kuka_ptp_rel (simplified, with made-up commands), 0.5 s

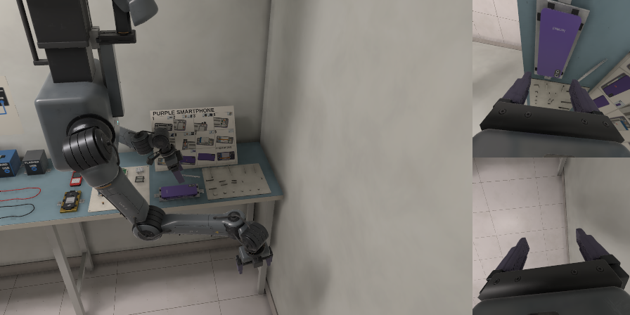R joints 18 -5 17 84 38 -99 34, 516 -316 56, 11 24 -97, 99 5 13, 94. L joints -19 33 -38 136 43 -86 5, 303 195 106, 33 0 -94, 1 100 0, 76. Torso joints 562. Base. Camera 240 -1137 1106, 19 80 -56, 98 -21 3

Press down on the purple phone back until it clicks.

R: PTP_REL {A1 0.10, A2 -0.07, A3 0.00, A4 -0.12, A5 0.00, A6 0.09, A7 0.02}
L: PTP_REL {A1 3.32, A2 3.94, A3 -1.70, A4 4.04, A5 -2.30, A6 -4.90, A7 5.71}
L: GRIP(94.0)
